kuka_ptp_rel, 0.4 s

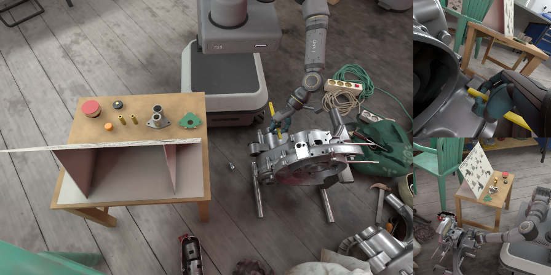R joints -91 96 -57 92 39 39 127, 453 169 325, 44 1 -90, 14 -99 5, 1, tips 16 29 90, 16 46 92, 6 38 52. Torso joints 179. Base. Camera 881 -108 1099, -48 1 -88, 4 100 -1

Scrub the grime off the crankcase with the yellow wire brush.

PTP_REL {A1 1.14, A2 2.60, A3 -0.10, A4 -4.19, A5 -0.26, A6 1.78, A7 2.88}
GRIP(0.0)
